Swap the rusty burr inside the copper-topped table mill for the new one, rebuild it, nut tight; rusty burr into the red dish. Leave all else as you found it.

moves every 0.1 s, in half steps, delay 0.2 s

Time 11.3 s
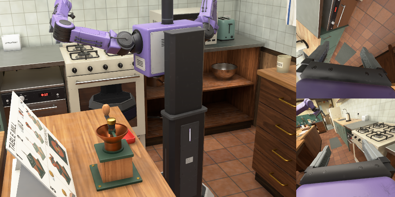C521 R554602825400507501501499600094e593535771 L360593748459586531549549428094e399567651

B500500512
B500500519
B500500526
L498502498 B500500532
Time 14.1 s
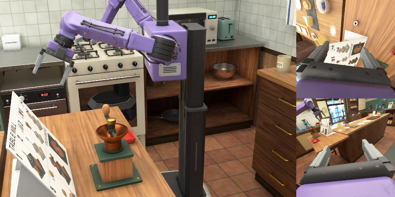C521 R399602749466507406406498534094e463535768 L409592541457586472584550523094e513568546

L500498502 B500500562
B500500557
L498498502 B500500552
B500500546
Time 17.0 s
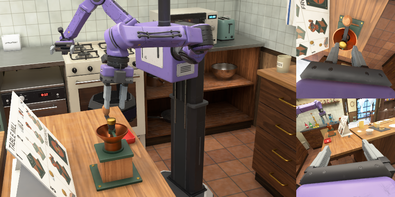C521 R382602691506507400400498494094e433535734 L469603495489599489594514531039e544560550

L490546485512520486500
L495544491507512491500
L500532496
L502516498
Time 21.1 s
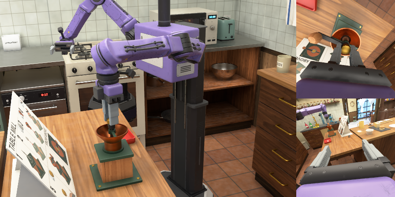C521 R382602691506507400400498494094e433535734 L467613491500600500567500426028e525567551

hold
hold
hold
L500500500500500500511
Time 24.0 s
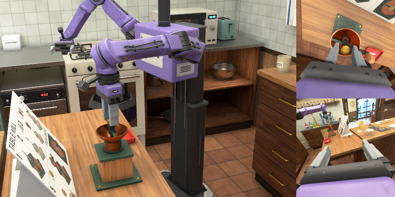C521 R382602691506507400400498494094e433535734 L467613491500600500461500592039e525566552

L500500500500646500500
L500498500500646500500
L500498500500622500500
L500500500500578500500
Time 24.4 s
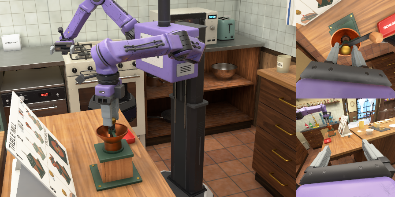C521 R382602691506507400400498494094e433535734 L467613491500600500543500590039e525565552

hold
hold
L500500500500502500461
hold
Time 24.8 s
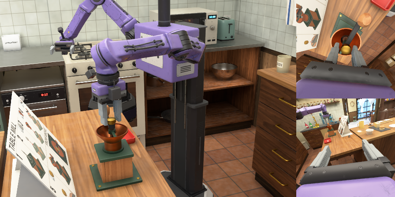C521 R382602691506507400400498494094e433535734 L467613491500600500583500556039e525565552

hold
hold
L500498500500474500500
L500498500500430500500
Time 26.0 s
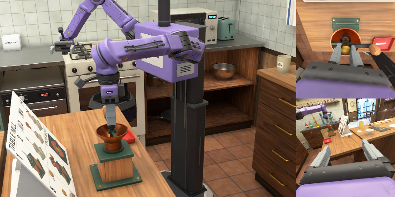C521 R382602691506507400400498494094e433535734 L467613491500600500466500594027e525566552

L500498500500352500500
L500498500500352500500
L500498500500354500500
L500498500500354500500
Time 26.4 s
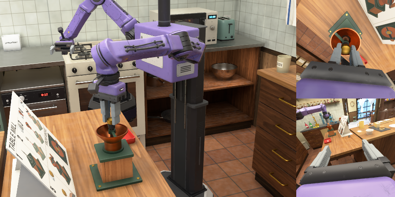C521 R382602691506507400400498494094e433535734 L467613491500600500412500547027e525566551

L498498500500354500500
L498498500500354500500
L498498500500354500500
L500498500500354500500
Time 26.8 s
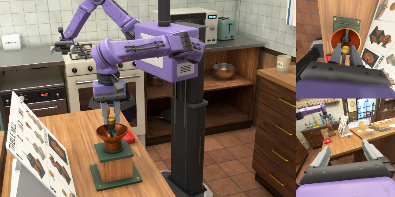C521 R382602691506507400400498494094e433535734 L467613491500600500406500466027e526566551

L500498500500354500500
L500498500500354500500
L500498500500354500500
L500498500500354500500
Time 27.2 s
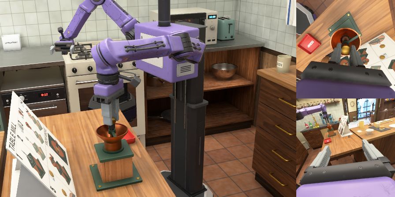C521 R382602691506507400400498494094e433535734 L467613491500600500462500407027e526566551

L500498500500354500500
L500498500500354500500
L500498500500378500500
L498498500500422500500
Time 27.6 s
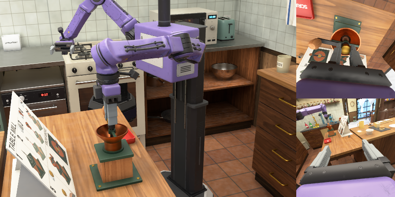C521 R382602691506507400400498494094e433535734 L467613491500600500543500410027e526567551

hold
hold
hold
hold
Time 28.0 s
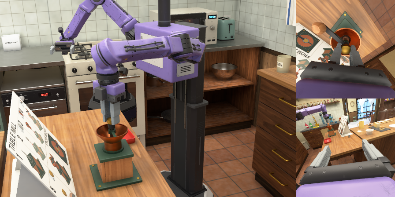C521 R382602691506507400400498494094e433535734 L467613491500600500578500437027e525567551

L500498500500500500512
hold
L500500500
hold
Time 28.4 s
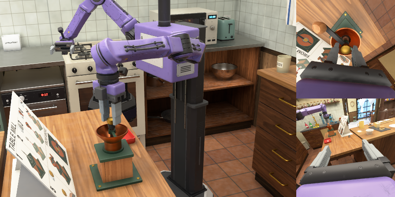C521 R382602691506507400400498494094e433535734 L467613491500600500578500438039e525567551

L500500500500508500500
L500500500500548500500
L500500500500592500500
L500500500500626500500
L500500502500640500500
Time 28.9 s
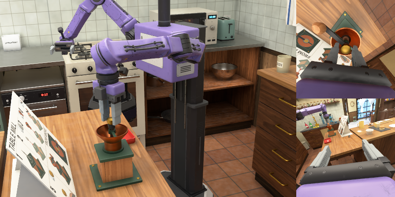C521 R382602691506507400400498494094e433535734 L467613491500600500574500432039e525567551

L500500502500644500500
L500500500500646500500
L500500500500646500500
L500498500500646500500
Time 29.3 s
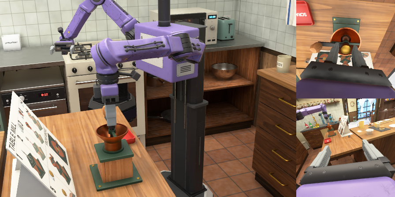C521 R382602691506507400400498494094e433535734 L467613491500600500508500400039e526567551

L500498500500646500500
L500500500500646500500
L500500500500646500500
L500500500500646500500
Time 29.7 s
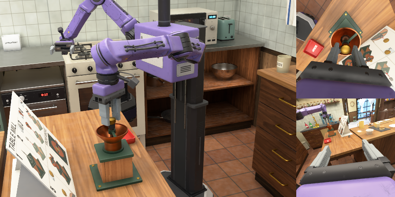C521 R382602691506507400400498494094e433535734 L467613491500600500431500427039e525566551

L500500500500648500500
L500500500500648500500
L500500500500646500500
L500498500500646500500
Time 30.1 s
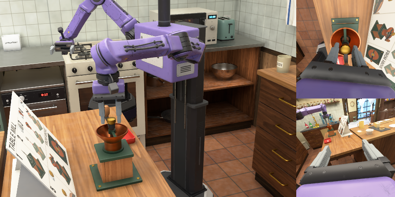C521 R382602691506507400400498494094e433535734 L467613491500600500400500502039e525566551

L502500500500646500500
L502500500500646502500
L502500500500646502500
L500500500500646502500
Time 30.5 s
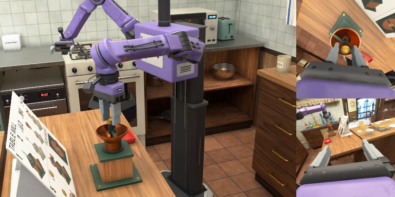C521 R382602691506507400400498494094e433535734 L467613491501600500435500576039e525566552

L500498500500646500500
L500500500500646500500
L500498500500646500500
L500500500500638500500
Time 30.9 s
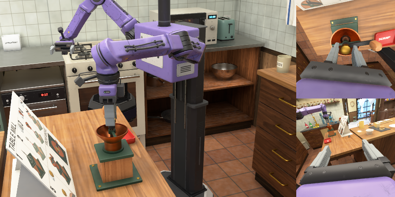C521 R382602691506507400400498494094e433535734 L467613491500600500513500599039e525565552

L500500500500600500500
L500500500
L500500500500520500500
L500500500500506500461
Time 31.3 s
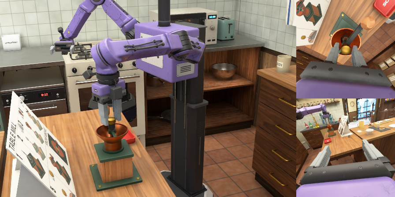C521 R382602691506507400400498494094e433535734 L467613491500600500578500562039e525565552

hold
hold
hold
L500500500500492500500
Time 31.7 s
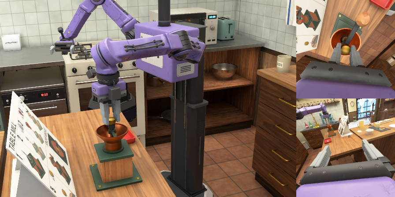C521 R382602691506507400400498494094e433535734 L467613491500600500584500555028e525565552

L500500500500452500500
L500500500500408500500
L500498500500374500500
L500498500500360500500
L500498500500356500500
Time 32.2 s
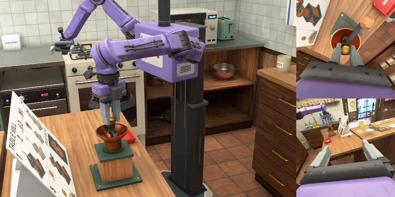C521 R382602691506507400400498494094e433535734 L467613491500600500570500571028e525565552

L500498500500354500500
L500498500500354500500
L500498500500354500500
L500498500500354500500
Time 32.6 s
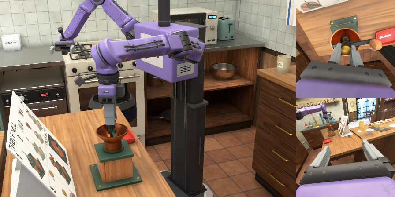C521 R382602691506507400400498494094e433535734 L467613491500600500497500600028e525566552

L500498500500354500500
L500498500500354500500
L500498500500354500500
L500498500500354500500
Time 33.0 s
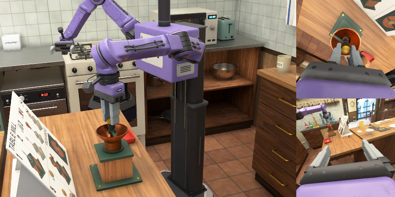C521 R382602691506507400400498494094e433535734 L467613491500600500424500565028e525566551

L500500500500354500500
L500500500500354500500
L500498500500352500500
L500498500500352500500
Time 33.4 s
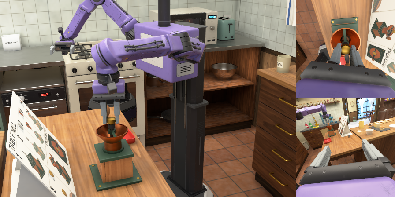C521 R382602691506507400400498494094e433535734 L467613491500600500401500487028e525566551

L498498500500354500500
L498498500500354500500
L498500500500354500500
L498500500500354500500
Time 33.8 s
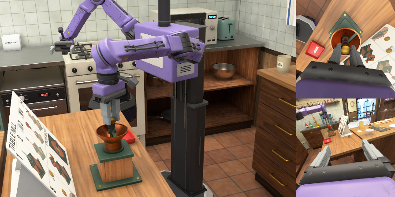C521 R382602691506507400400498494094e433535734 L467613491500600500444500417028e525566551

L498500500500354500500
L500498500500354500500
L500498500500360500500
L500500500500400500500
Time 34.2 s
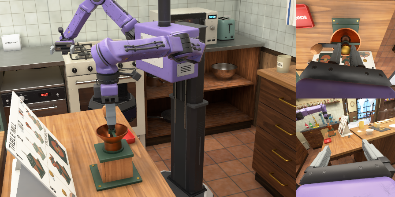C521 R382602691506507400400498494094e433535734 L467613491500600500524500403028e525567551

L500500500500444500500
hold
hold
hold
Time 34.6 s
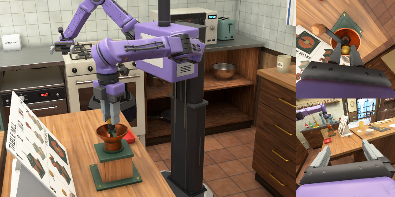C521 R382602691506507400400498494094e433535734 L467613491500600500576500435028e525567551

hold
L498500500500500500511
hold
hold
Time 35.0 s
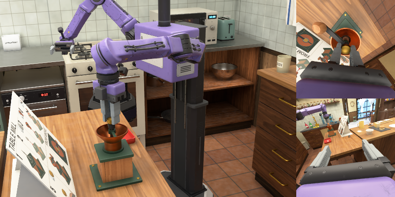C521 R382602691506507400400498494094e433535734 L467613491500600500578500437028e525567551

hold
L502498500500526500500
L502498500500570500500
L500498500500610500500
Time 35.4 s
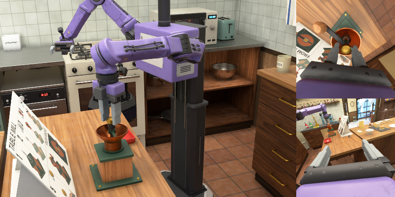C521 R382602691506507400400498494094e433535734 L467613491500600500576500435039e525567551

L500500500500634500500
L500500500500642500500
L500500500500646500500
L500500500500646500500
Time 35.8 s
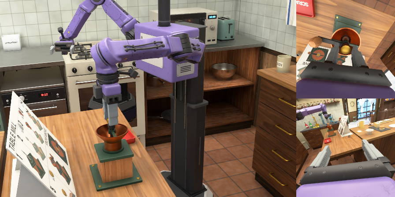C521 R382602691506507400400498494094e433535734 L467613491500600500518500402039e525567551

L500500500500646500500
L500498500500646500500
L500498500500646500500
L500498500500646500500
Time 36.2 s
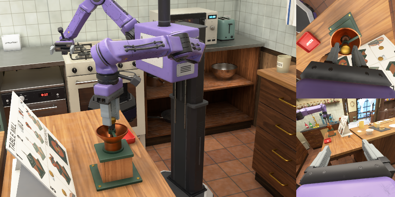C521 R382602691506507400400498494094e433535734 L467613491500600500439500420039e525566551

L500500500500646500500
L500500500500648500500
L500500500500648500500
L500500500500646500500
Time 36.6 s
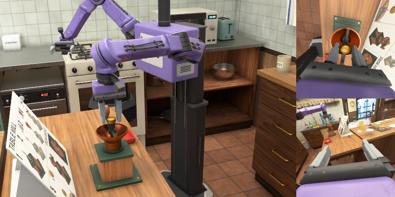C521 R382602691506507400400498494094e433535734 L467613491500600500402500481039e525566551

L500500500500646500500
L500500500500646500500
L500500500500646500500
L500500500500646500500
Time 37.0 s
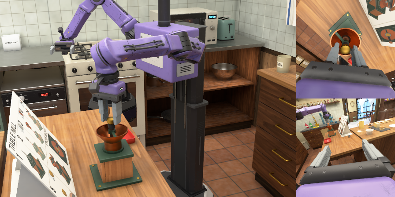C521 R382602691506507400400498494094e433535734 L467613491500600500421500561039e525566552

L500500500500646500500
L500500500500646500500
L500500500500646500500
L502500500502646500500
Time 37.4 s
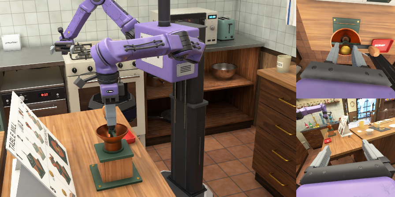C521 R382602691506507400400498494094e433535734 L467613491500600499492501600039e525566552

L502500500502646500500
L500500500500622500500
L500498500500576500500
L500498500500536500500
